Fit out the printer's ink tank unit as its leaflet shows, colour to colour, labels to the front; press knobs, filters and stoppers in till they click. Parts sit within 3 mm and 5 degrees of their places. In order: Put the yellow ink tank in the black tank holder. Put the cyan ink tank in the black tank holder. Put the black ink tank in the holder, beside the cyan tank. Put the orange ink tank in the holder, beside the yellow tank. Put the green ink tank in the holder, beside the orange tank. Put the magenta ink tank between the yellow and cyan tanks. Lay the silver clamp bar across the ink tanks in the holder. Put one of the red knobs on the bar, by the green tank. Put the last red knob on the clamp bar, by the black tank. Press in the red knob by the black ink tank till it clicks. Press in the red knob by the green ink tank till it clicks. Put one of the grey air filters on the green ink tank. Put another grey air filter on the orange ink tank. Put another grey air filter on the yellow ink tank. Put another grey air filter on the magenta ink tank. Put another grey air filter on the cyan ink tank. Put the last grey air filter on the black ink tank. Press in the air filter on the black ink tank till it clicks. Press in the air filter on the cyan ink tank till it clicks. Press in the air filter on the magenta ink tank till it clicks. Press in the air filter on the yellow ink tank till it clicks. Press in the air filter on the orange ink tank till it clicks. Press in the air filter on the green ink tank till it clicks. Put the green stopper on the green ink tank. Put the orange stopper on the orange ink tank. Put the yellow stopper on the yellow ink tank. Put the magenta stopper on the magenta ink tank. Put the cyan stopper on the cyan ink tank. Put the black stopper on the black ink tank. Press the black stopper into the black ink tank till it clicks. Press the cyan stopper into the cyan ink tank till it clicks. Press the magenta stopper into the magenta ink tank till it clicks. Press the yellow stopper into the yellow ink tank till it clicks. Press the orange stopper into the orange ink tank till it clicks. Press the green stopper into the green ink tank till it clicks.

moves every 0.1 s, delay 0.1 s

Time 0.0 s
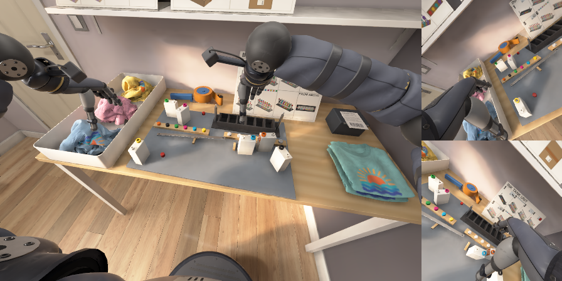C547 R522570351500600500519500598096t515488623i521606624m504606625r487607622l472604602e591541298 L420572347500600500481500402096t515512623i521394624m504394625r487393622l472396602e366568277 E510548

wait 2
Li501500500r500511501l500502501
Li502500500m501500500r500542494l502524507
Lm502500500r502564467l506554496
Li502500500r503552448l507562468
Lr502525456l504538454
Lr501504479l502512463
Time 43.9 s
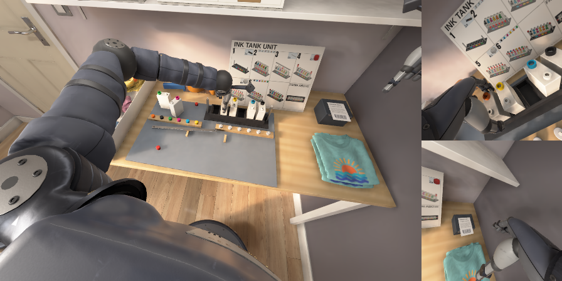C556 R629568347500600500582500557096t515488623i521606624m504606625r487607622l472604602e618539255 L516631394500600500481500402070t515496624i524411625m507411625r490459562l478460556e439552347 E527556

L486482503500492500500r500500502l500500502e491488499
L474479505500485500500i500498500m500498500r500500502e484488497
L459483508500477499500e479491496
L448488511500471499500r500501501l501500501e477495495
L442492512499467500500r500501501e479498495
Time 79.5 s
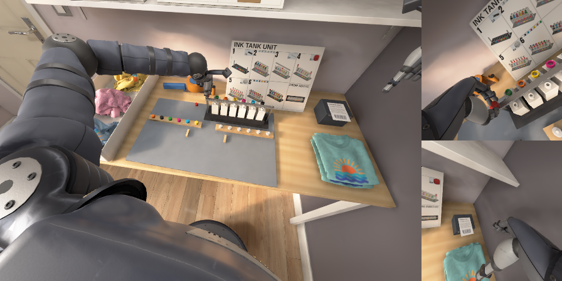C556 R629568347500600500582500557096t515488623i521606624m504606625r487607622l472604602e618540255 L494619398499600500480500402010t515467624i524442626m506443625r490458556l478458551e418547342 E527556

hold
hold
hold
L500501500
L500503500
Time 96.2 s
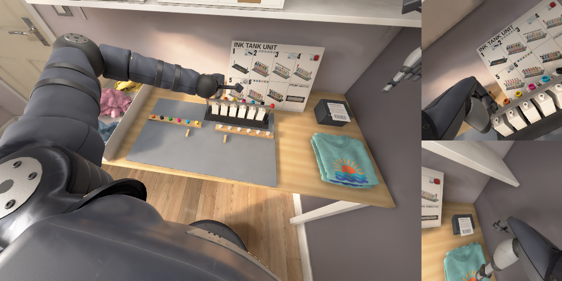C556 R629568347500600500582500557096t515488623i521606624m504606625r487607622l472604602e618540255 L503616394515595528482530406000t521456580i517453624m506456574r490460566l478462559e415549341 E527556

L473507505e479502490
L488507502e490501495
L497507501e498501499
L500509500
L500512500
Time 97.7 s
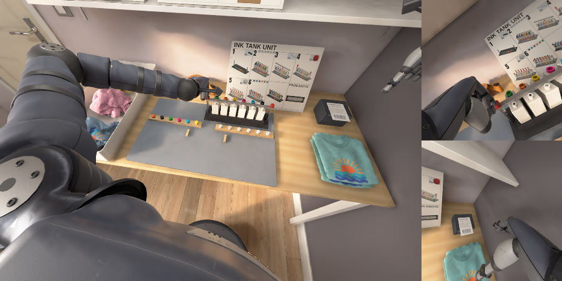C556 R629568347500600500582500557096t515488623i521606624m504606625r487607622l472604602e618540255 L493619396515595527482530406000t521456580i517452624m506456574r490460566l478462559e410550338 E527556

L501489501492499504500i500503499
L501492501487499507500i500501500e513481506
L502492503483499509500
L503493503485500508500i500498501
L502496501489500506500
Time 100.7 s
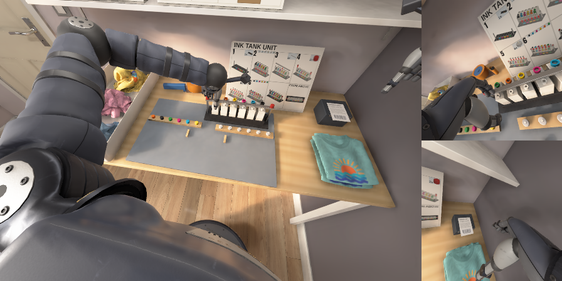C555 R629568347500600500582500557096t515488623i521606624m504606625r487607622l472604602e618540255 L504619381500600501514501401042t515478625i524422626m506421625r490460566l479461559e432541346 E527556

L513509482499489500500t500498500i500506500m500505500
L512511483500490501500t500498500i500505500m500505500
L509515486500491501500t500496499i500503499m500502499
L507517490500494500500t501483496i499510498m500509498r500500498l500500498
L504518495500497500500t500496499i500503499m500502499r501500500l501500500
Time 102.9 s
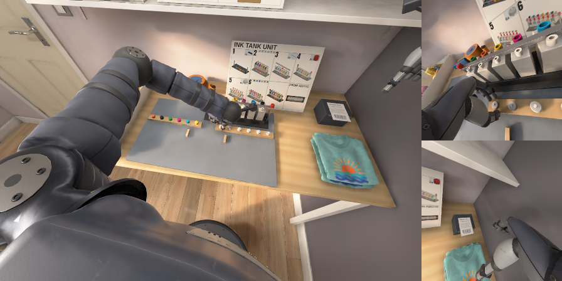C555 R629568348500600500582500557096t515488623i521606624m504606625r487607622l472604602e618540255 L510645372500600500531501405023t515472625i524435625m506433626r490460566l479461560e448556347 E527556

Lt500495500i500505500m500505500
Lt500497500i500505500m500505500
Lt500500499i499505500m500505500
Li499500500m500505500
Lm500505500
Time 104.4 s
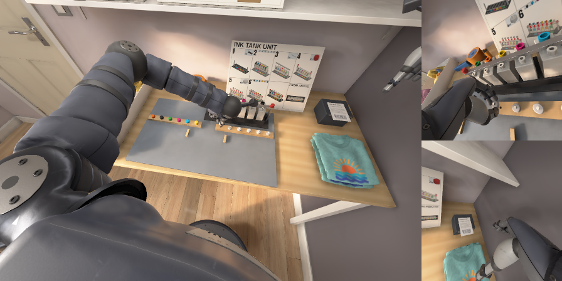C555 R629567347500600500582500557096t515488623i521606624m504606625r487607622l472604602e618539255 L509637373500600500529500404010t514467624i524441626m506443624r490460560l479461554e445551347 E527556

L490457528500523500500
L488465533500527500500i499505499r500499499l500499499e464479492
L489479531500524500500
L492492524500519500500t501490497i499506498r500499499l500499499
L495502513500511500500t501489497i499507498m499504498r499499499l500499499
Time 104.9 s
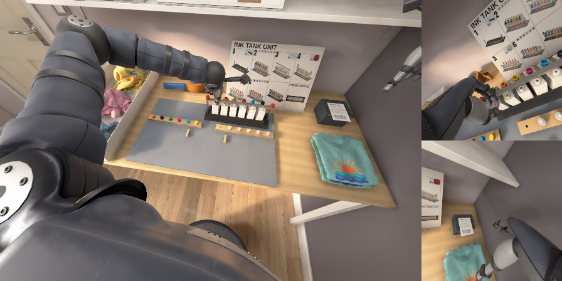C555 R629568348500600500582500557096t515488623i521606624m504606625r487607622l472604602e618540255 L505618387500600500490500401010t514467624i524441626m507443625r490459558l479460552e429540345 E527556

L498503506500504500500
L500504500500501500500t502492498i499505499m500503499r500499499l500499499
L500502499r500499499
Li498505498r500498499
hold
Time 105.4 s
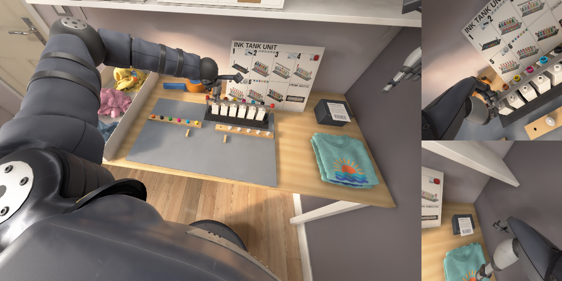C556 R629568347500600500582500557096t515488623i521606624m504606625r487607622l472604602e618540255 L503619391500600500480500402010t514467624i525441626m506443625r490458556l478458551e426541344 E527556

L500500500
hold
L500501500
L500502500
L500504500
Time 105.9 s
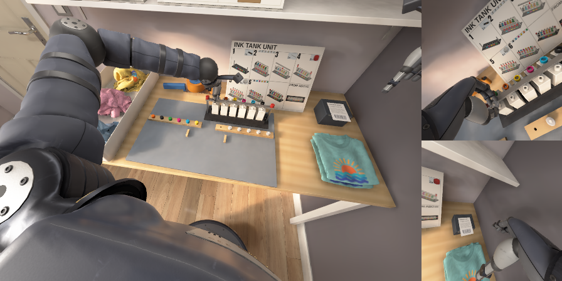C556 R629568347500600500582500557096t515488623i521606624m504606625r487607622l472604602e618540255 L503619391500600500480500402010t515467624i524440626m506443625r490457556l478458551e426541344 E527556

L500505500
L500504500
L500503500
Lt501491497i499506498m499504498
Lt501490497i499507498
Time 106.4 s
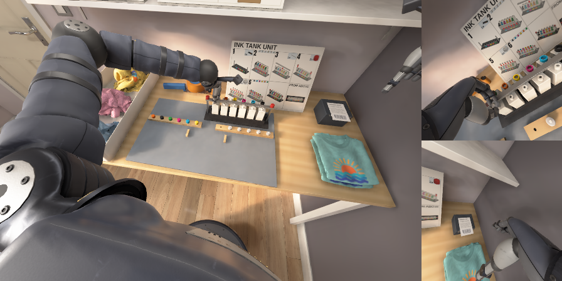C555 R629568348500600500582500557096t515488623i521606624m504606625r487607622l472604602e618540255 L504621391500600500480500402010t514467624i524440626m506443625r490457556l478458551e426542345 E527556

Lt501489497
L500502500m500504498
L500498500
L499495500
Lt502491497i499506498
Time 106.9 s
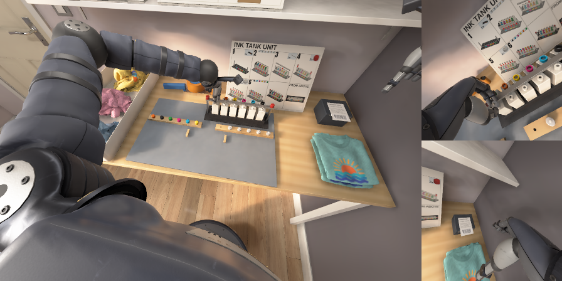C555 R629568347500600500582500557096t515488623i521606624m504606625r487607622l472604602e618540255 L504620391500600500480500402010t514467624i524441626m506443624r490457556l478458551e426542344 E527556

L500497500t502493498i499505499m500503499
hold
hold
Lt501492498
hold
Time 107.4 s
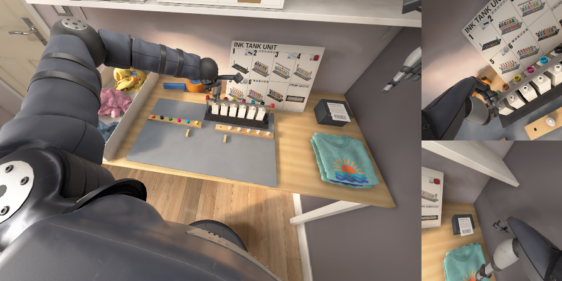C555 R629568347500600500582500557096t515488623i521606624m504606625r487607622l472604602e618540255 L504619391500600500480500402010t514467624i525441626m506443624r490457556l478458551e426542344 E527556

hold
L500500500
L500501501
L499503501
L499504500
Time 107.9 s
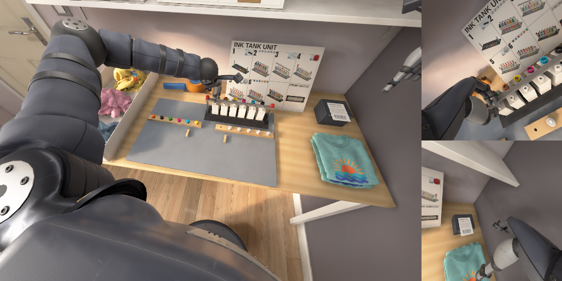C556 R629568347500600500582500557096t515488623i521606624m504606625r487607622l472604602e618540255 L504620391500600500480500402010t514467624i525441626m506443624r490457556l478458551e426542344 E527556

L499504500
L500504500
hold
hold
L500500500
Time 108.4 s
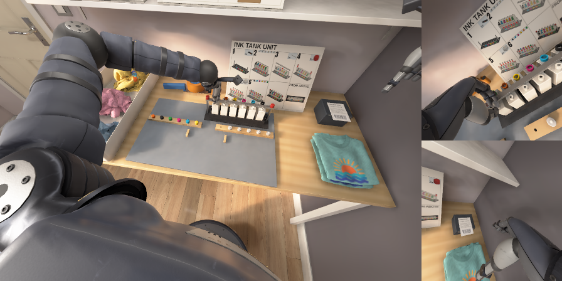C556 R629568347500600500582500557096t515488623i521606624m504606625r487607622l472604602e618540255 L503621391500600500480500402010t514467624i525441626m506443624r490457556l478458551e426543344 E527556

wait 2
L500502500
L500503500t501494499i499504499m500502499
L500503500t500498500i500501500m500501500
Lt500501500i500499500m500499500
Lt500502500i500497500m500497500
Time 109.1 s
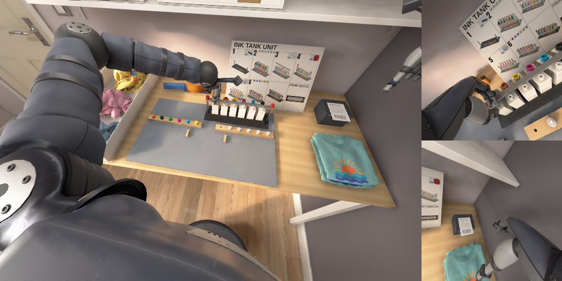C555 R629568348500600500582500557096t515488623i521606624m504606625r487607622l472604602e618540255 L503622391500600500480500402011t514468625i525441626m506443625r490457556l478458551e426543345 E527556

Lt500503500i500496500m500496500
Lt500504500i500495500m500495500
Lt501506500i500490500m500492501r500502503l500501504
Lt501503500i499490499r500501503l500501503
Lt501502500i499492499r500502507l501502506
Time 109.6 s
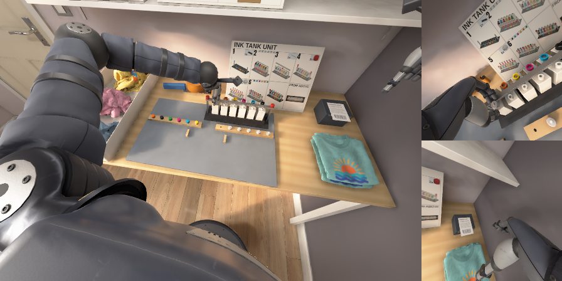C555 R629568347500600500582500557096t515488623i521606624m504606625r487607622l472604602e618540255 L503622391500600500480500402026t514474625i524432626m506434625r490458558l478459553e426543345 E527556

L500500500m500498500r500500504l500501503
L500498499i500501500r500500504l500500503
L502493497500498500500i500503500r500500502l500500502
L505488494500495500500t500501500m500499500r500500502e506491501
L514488483500488500500
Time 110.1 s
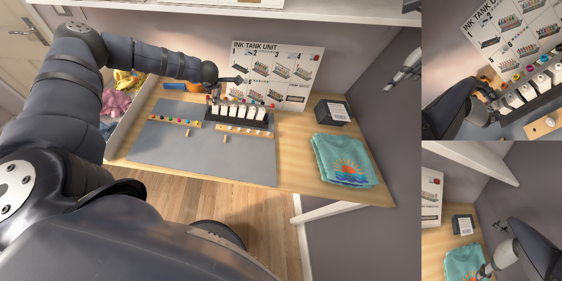C556 R629568347500600500582500557096t515488623i521606624m504606625r487607622l472604602e618540255 L504621390500600500482500402028t515474625i524430625m506432625r490459564l478460558e427543344 E527556

L523493472500481500500r500501501l501500501
L530511465500476501500r500501501
L532529464500474501500e557518508
L527543470500478500500r500500501e553526505
L519547478500484500500r500500501e542530500
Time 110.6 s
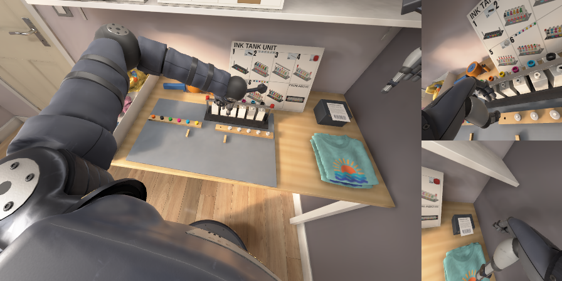C555 R629569347500600500582500557096t515488623i521606624m504606625r487607622l472604602e618540255 L517627375500600500520500402029t515475625i523431625m506432625r490460565l479461559e444545347 E527556

L509543486500491500500e526528498
L504534493500496500500e516521498
L501523498e508514498
L500513499e503508499
L500504501
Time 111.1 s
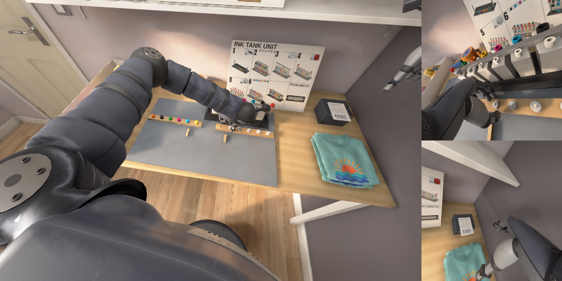C556 R629568348500600500582500557096t515488623i521606624m504606625r487607622l472604602e618540255 L521645370500600500531500405029t515475625i523431625m506432625r490460566l479461559e458557346 E527556

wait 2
Lm500499501
Lt500495500i500503501m500503501
Lt500494500i500504501m500504501
L500501499i500505500m500505500
Lt500495500i500507500m500506500
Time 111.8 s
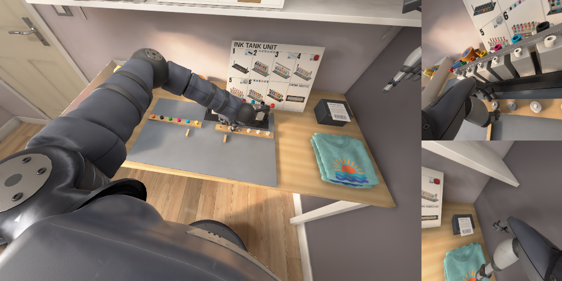C555 R629568347500600500582500557096t515488623i521606624m504606625r487607622l472604602e618540255 L521645370500600500531500405024t515472625i524433626m506433626r490460566l479461559e458557347 E527556

Lt500495500i500507500m500505500
Lt500495500i500506500m500505500
Lt500500499i500503499m500505500
Lt501501499i500502499m500505500
Lm500505500
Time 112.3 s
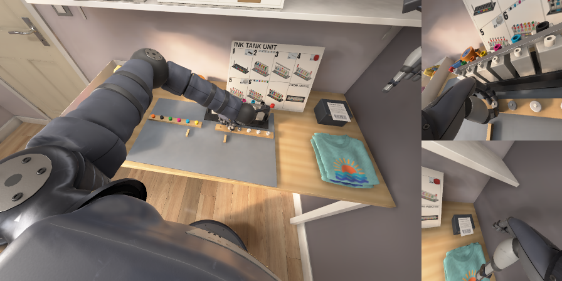C555 R629568348500600500582500557096t515488623i521606624m504606625r487607622l472604602e618540255 L521645370500600500531500405013t514468625i524440626m506442625r490460566l479461559e458557347 E527556

Lt501495499i499503499m500500499
Lt500490498i499505499m500500499r500500498l500500499
Lt500486496i499507498m500502498r500500497l500500497
Lt501487496i499508497m500504498
L500498500r500500497
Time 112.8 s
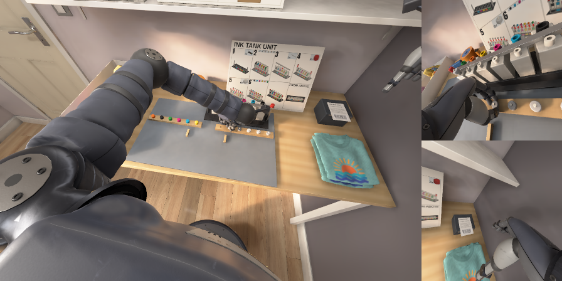C555 R629568348500600500582500557096t515488623i521606624m504606625r487607622l472604602e618540255 L521645370500600500531500405012t514468624i524439626m506442625r490460565l479460558e458557347 E527556

L500493501r500500497l501499498
L500480503500501500500t502488497l501499498
L498469505500504500500i498507498m500505498r500500497l501499498
L495459512500510500500l500500498e479472503
L492454519500516500500r500499497l500500498e471468501
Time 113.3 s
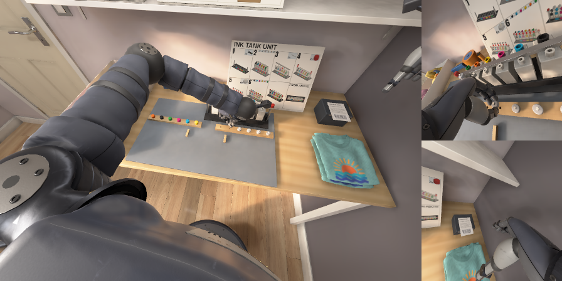C556 R629568347500600500582500557096t515488623i521606624m504606625r487607622l472604602e618539255 L520636371500600500527500404010t514466624i524440626m506443625r490460560l479459554e453550347 E527556

L489457528500522500500e464472499
L487466532500526500500r500499498l500499498e460478496
L488479530500525499500
L491492523500520499500r499499498
L495500514500511500500
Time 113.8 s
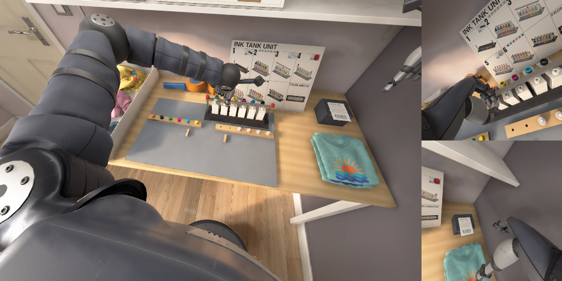C556 R629568347500600500582500557096t515488623i521606624m504606625r487607622l472604602e618539255 L515618385500600500490500401010t514466624i524440626m506443625r490459557l479459552e438540347 E527556

L498504505
L500503500500501500500
hold
L500500500
hold
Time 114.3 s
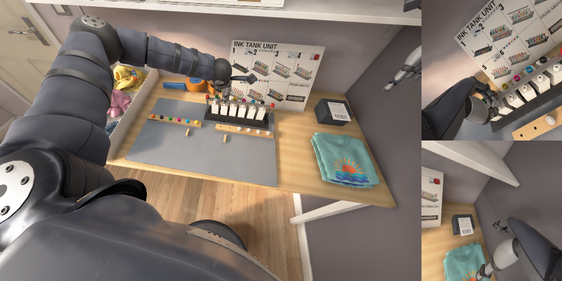C556 R629567348500600500582500557096t515488623i521606624m504606625r487607622l472604602e618539255 L514618388500600500480500402010t514466624i524440626m506443625r490458556l478459551e435541346 E527556

hold
L500500501
L500501501
L500502501
L500504500
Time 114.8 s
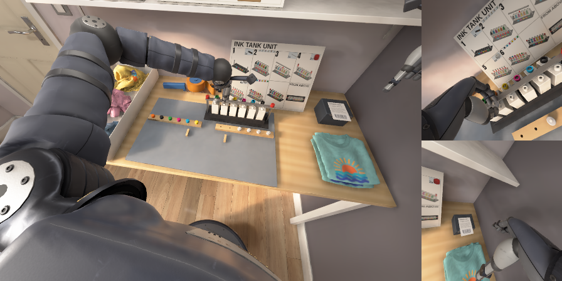C556 R629567347500600500582500557096t515488623i521606624m504606625r487607622l472604602e618539255 L514619389500600500480500402010t514466624i524440626m506443625r490458556l478459551e435541346 E527556

L500505500
L500505500
hold
Lt500492498i499505499m500503499r500499500
hold
